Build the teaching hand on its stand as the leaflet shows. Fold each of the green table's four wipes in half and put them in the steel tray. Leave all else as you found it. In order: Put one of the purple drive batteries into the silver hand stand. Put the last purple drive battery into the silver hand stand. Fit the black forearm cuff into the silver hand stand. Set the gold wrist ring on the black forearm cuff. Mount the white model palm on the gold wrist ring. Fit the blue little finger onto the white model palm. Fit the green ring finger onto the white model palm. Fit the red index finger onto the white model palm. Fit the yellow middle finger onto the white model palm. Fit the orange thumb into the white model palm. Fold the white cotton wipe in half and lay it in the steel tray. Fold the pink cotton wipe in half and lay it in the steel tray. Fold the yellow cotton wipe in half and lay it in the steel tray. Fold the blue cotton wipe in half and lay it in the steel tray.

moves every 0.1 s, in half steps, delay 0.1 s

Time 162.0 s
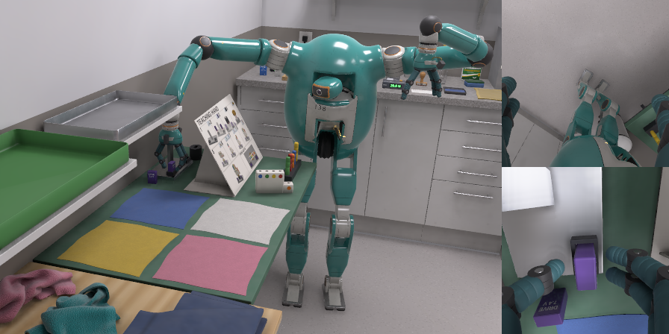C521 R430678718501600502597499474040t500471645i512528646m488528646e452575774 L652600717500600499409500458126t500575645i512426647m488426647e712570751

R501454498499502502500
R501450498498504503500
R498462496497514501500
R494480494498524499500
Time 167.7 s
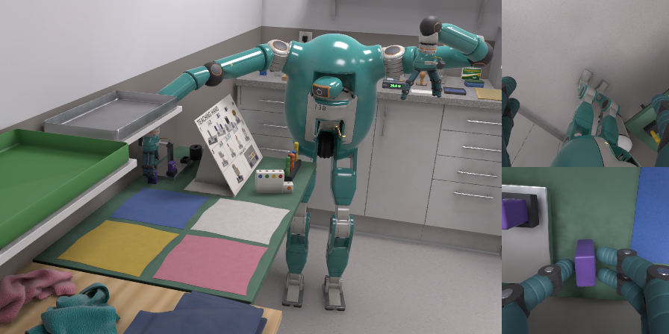C521 R414680705500600500486500401018t500482645i512517646m488518646e463597755 L652601717500600500409500458126t500575645i512426647m488426647e712570751

Rt500504500i500495500m500496500
Rt500499500i500499500m500495500
Rt500505498i500496499m500497499
Rt500516493i500488495m500489496
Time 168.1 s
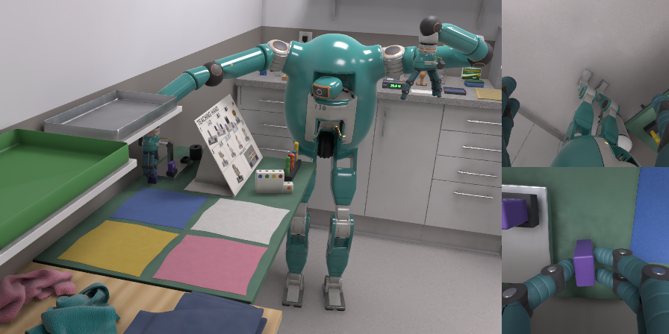C521 R414680705500600500486500401016t500483646i512515647m488515647e463597755 L652601717500600500409500458126t500575645i512426647m488426647e712570751

Rt500527486i500481491m500482492
Rt500528485i500478490m500479490
Ri500478490m500478490
hold
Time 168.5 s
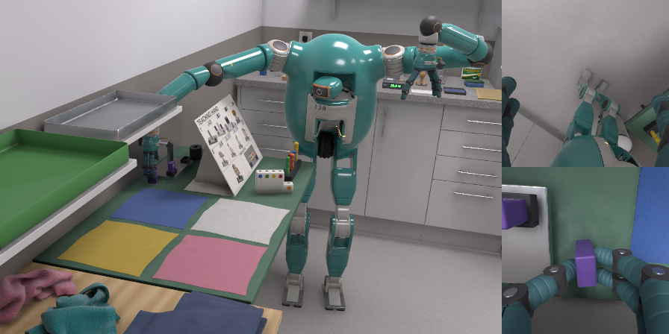C521 R414680705500600500486500401012t500486644i512514646m488515646e463597755 L652601717500600500409500458126t500575645i512426647m488426647e712570751

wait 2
R502484501500498500500
R502466501500496500500
R502448504500494500500
R504440505500490500500
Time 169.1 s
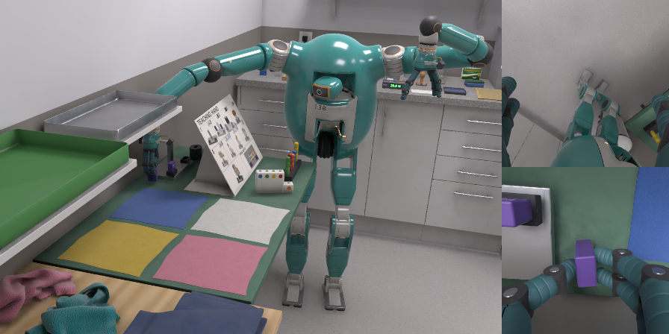C521 R414675705500600500488500401012t500486644i512514646m488515646e461589758 L652601717500600500409500458126t500575645i512426647m488426647e712570751

R506440506500482500500
R509450508500476500500
R510458511500470500500
R510464511500468500500
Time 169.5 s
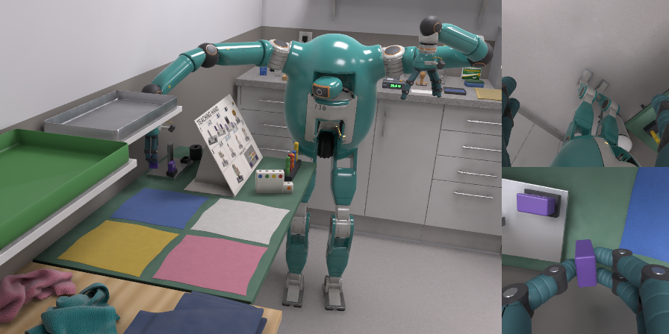C521 R416663706499600500503500400012t500486644i512514646m488515646e457577764 L652601717500600500409500458126t500575645i512426647m488426647e712570751

R511468512501468498500
R513470513501468498500
R513472513500466500500e493468522
R512476515500466500500
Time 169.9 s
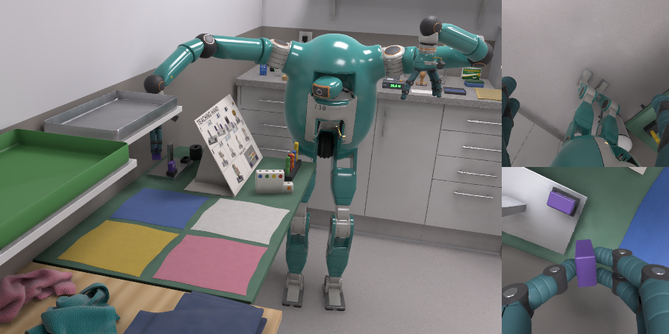C521 R418656709500600500527500404012t500486644i512514646m488515646e455570769 L652601717500600500409500458126t500575645i512426647m488426647e712570751

R513480516500468500500
R515482517502468501500 L500500500
R515484517503468499500
R515488517501468498500
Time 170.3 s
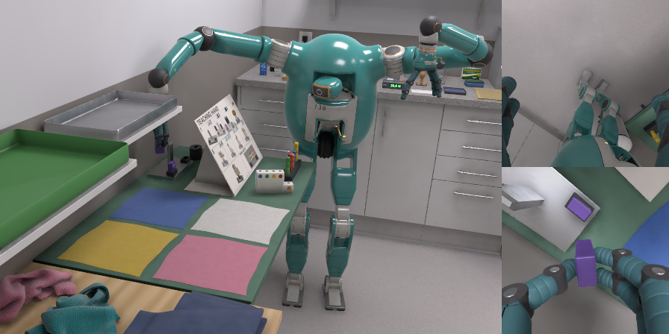C521 R421652713500600500551500414012t500486644i512514646m488515646e454566775 L652601717500600500409500458126t500575645i512426647m488426647e712570751

R515490517500466500500
R515490517500466500500
R516492520500468500500
R516494520500468500500
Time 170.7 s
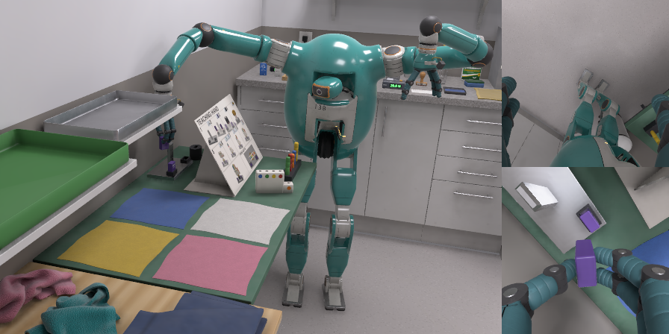C521 R425650717500600500571500429012t500486644i512514646m488515646e452564782 L652601717500600500409500458126t500575645i512426647m488426647e712570751

R516494520500468500500t500526486i500477489m500478489
R516496523501468498500
R516496523501466498500
R517496521500468500500
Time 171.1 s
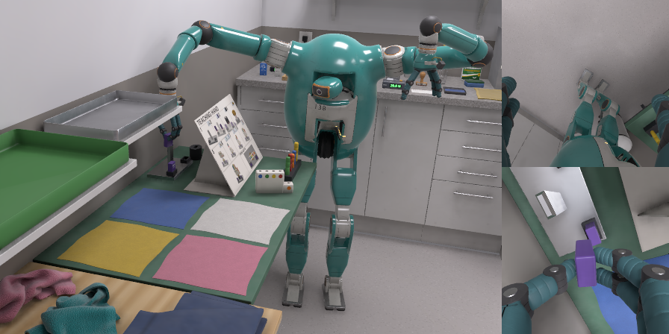C521 R428649722500600500586500449012t500486644i512514646m488515646e450563788 L652601717500600500409500458126t500575645i512426647m488426647e712570751

R517496521500472500500
R516498520500474500500
R509500515500480500500
R506500509500486500500
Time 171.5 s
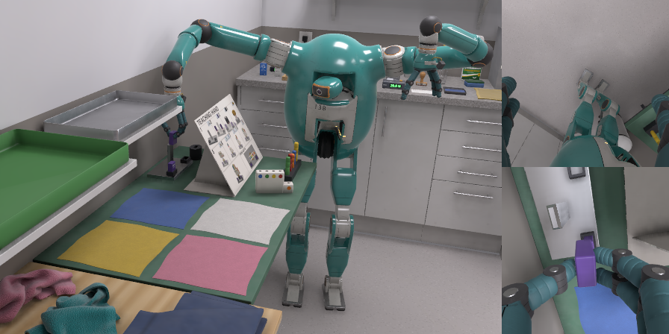C521 R432648726500600499595500468012t500486644i512514646m488515646e450562794 L652601717500600500409500458126t500575645i512426647m488426647e712570751

R504500505
hold
hold
hold
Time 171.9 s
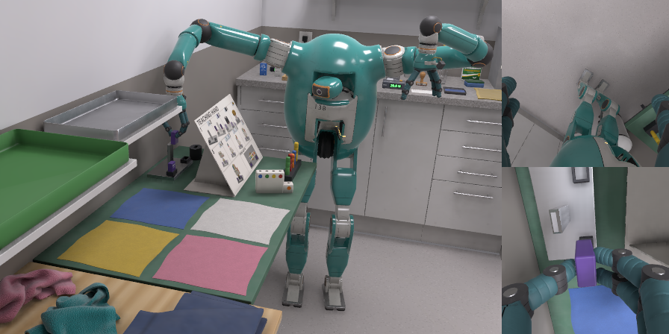C521 R432648727500600499596500472012t500486644i512514646m488515646e449562795 L652601717500600500409500458126t500575645i512426647m488426647e712570751

R501500496 B499500499
R502500487500498500500 B498501497
R501498477500496500500 B496503493
R501498465500496500500 B494505490
R502498456500496500500 B491507487
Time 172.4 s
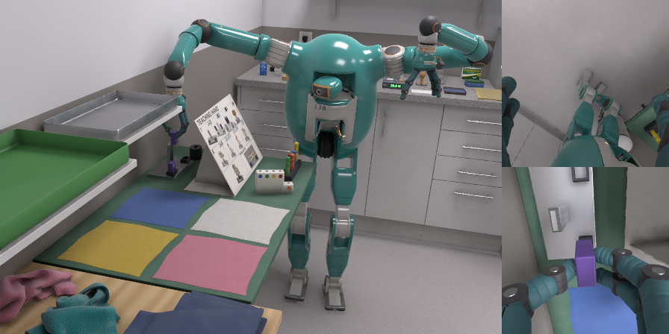C521 R432648726500600500596500472012t500486644i512514646m488515646e451563794 L651601717500600500409500460126t500575645i512426647m488426647e712570750

R505498448500494500500e511498443 B490507484
R505498446500492500500 B489508482
R502498439499492502500 B488508482
R502500439499494502500 B488509482
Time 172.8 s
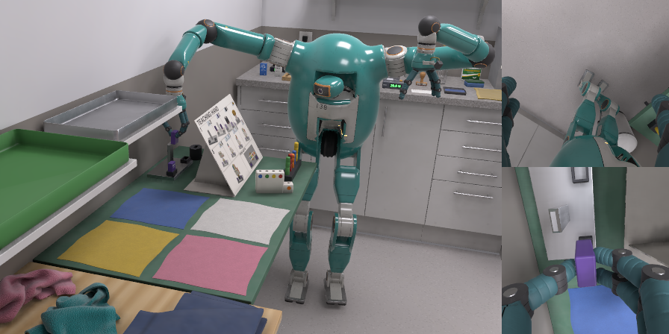C521 R432648727500600500596500473012t500486644i512514646m488515646e457563792 L651601718500600500407500464126t500575645i512426647m488426647e713570748

R505500441500494500500 B489508482
R505500446500492500500 B490508482
R502500449 B490507484
R501500458500496500500 B492506487
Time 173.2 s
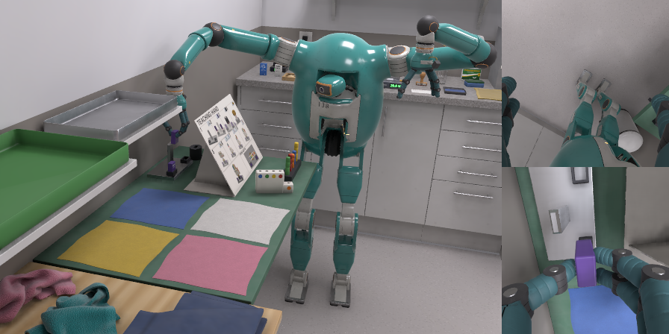C521 R432648727500600500596500472012t500486644i512514646m488515646e463566791 L650601719500600500405500469126t500575645i512426647m488426647e714570746

R500498467500496500500 B494504491
R500500478 B496503494
R499502490499498502500
hold
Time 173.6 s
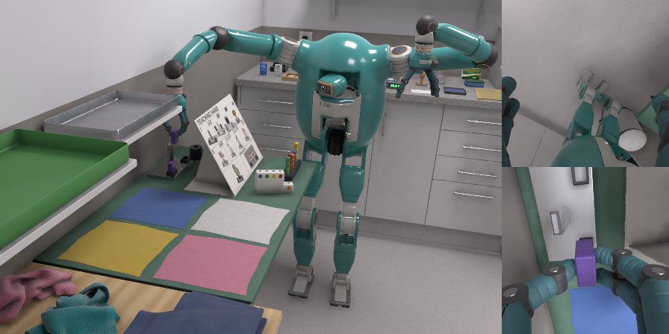C521 R432648727500600500596500472012t500486644i512514646m488515646e466568791 L650601720500600500404500472126t500575645i512426647m488426647e714570745

R498500499500500500500
hold
Rt500525487
hold
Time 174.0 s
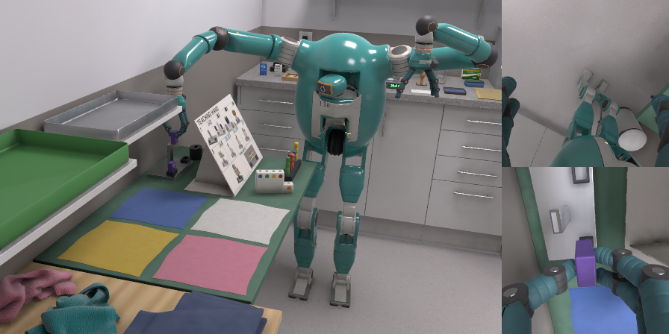C521 R432648727500600500596500472012t500486644i512514646m488514646e466569790 L649601720500600500404500472126t500575645i512426647m488426647e714570745

hold
R503500509
R506500520
R510502533
R513504542
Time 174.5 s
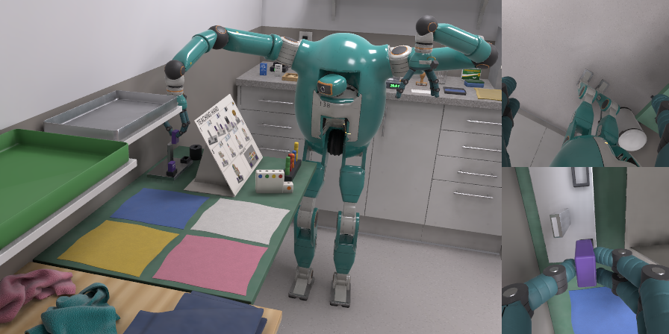C521 R433648729500600499596500472012t500486644i512514646m488514646e465567795 L649601720500600500404500472126t500575645i512426647m488426647e714570745

R516506549
R515508550
R515512550
R514516545
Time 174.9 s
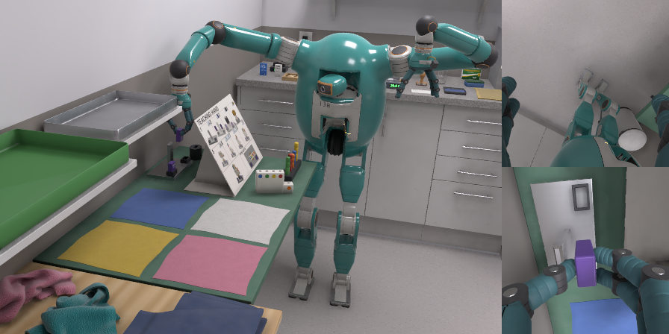C521 R436650740500600499596500472012t500486644i512514646m488514646e462564807 L649601720500600500404500472126t500575645i512426647m488426647e714570745

R512524544
R509534542
R507544533
R505548525
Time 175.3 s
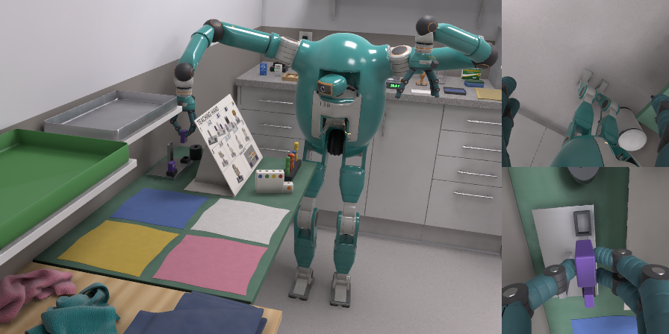C521 R439656749500600499596500472012t500486644i512514646m488514646e460565814 L650601720500600500404500472126t500575645i512426647m488426647e714570745

R505548515
R503542507
R502532501
R500522500
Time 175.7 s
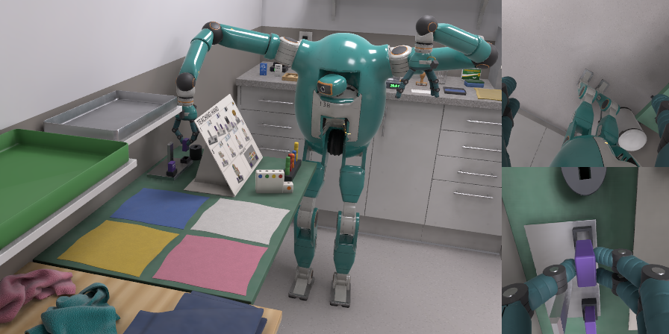C521 R440666752500600500596500472012t500486644i512514646m488514646e460567812 L649601720500600500404500472126t500575645i512426647m488426647e714570745

R499512502
hold
R500500500
hold
hold
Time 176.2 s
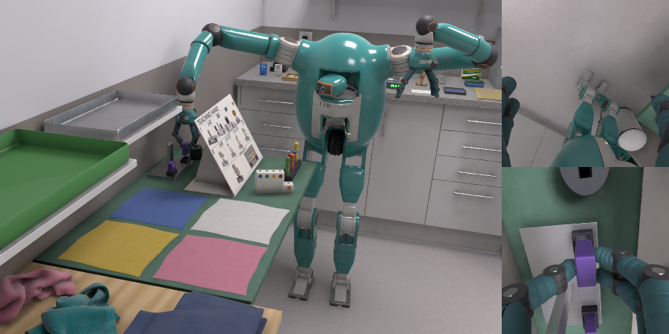C521 R440668752500600500596500472012t500486644i512514646m488514646e460568811 L649601720500600500404500472126t500575645i512426647m488426647e714570745

R498504499501498498500
R498508499499498497500
R497510501499498497500
R497510501499498497500
R498510499499498497500
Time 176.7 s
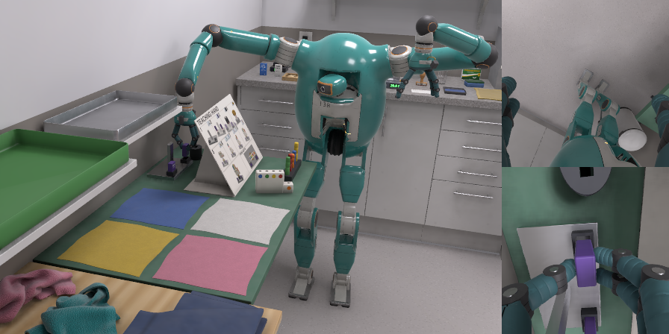C521 R439670752502600500596498473012t500486644i512514646m488514646e460569810 L649601720500600500404500472126t500575645i512426647m488426647e714570745

R498510499498498496500
hold
hold
R500502500
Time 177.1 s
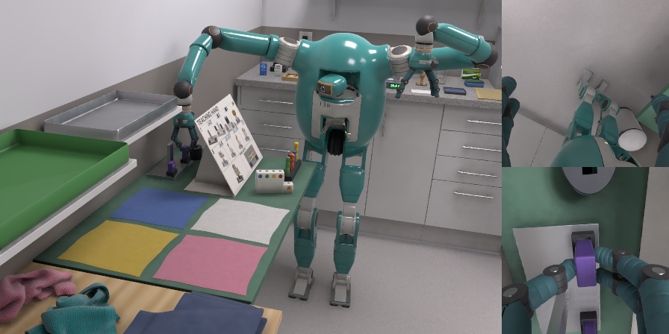C521 R439672752504600499597496474012t500486644i512514646m488514646e460570810 L649601720500600500404500472126t500575645i512426647m488426647e714570745

R500504500
R500506500
R500506500e501500491
R500508500e502498489
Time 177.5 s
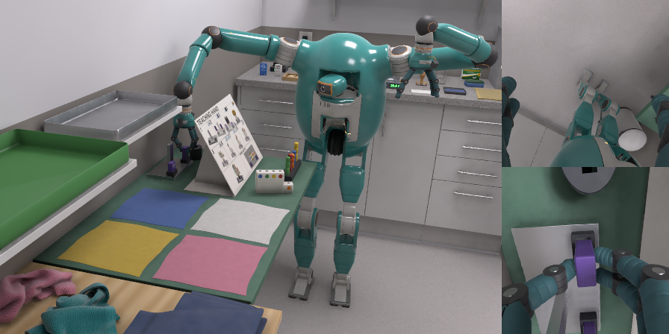C521 R439672752504600498597496474012t500486644i512514646m488514646e460570809 L650601720500600500404500472126t500575645i512426647m488426647e714570745

R500510500
R498500499
R498500499
hold
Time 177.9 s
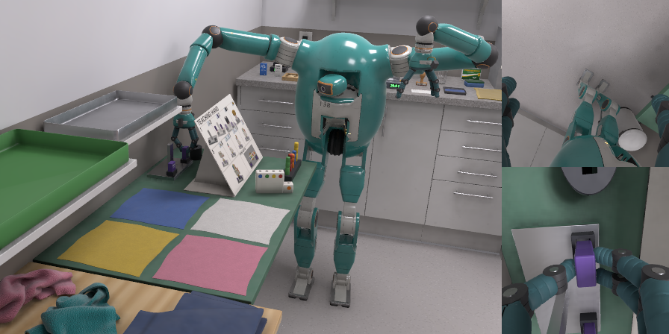C521 R439672752504600498597496474012t500486644i512514646m488514646e460570809 L650601720500600500404500472126t500575645i512426647m488426647e714570745

Rt500525488i500476488
hold
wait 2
R501500503
R501500503501500498500
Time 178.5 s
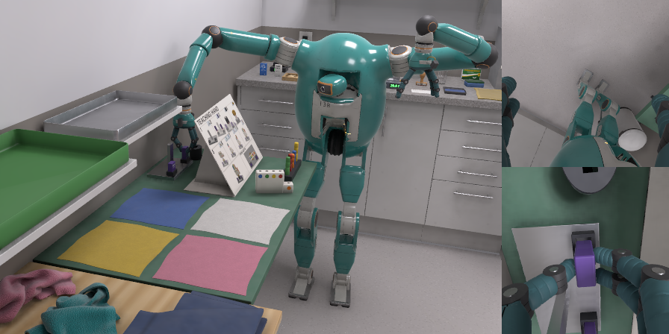C521 R439672752504600498597496474012t500485645i512514646m488514646e460570809 L650601720500600500404500472126t500575645i512426647m488426647e714570745

R501502503
hold
hold
hold
R499504502
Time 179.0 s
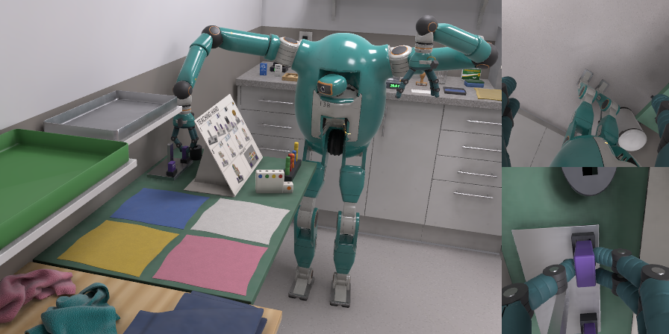C521 R439672753504600499597496474012t500485645i512514646m488514646e460570809 L650601720500600500404500472126t500575645i512426647m488426647e714570745

hold
R500506500
hold
hold
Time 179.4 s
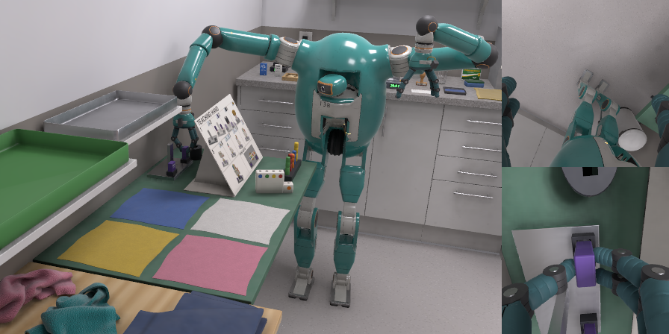C521 R439672753504600499597495474012t500485645i512514646m488514645e460570809 L650601720500600500404500472126t500575645i512426647m488426647e714570745

R497502501
hold
R498502499
R499500502
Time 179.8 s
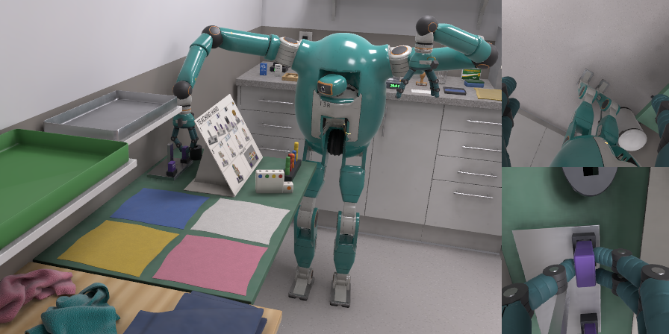C521 R439672753504600499597495474012t500485645i512514646m488514645e460570809 L650601720500600500404500472126t500575645i512426647m488426647e714570745

R501500503
hold
R503496499
R503498499
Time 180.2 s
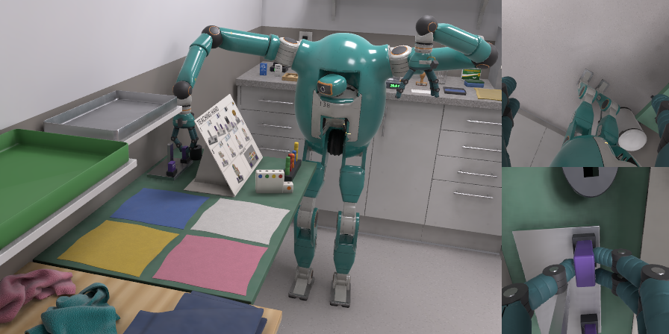C521 R439672753504600499597495474012t500485645i512514646m488514645e460570809 L649601720500600500404500472126t500575645i512426647m488426647e714570745

R503504499
R500508500 L500500500
R502508501
R502508501
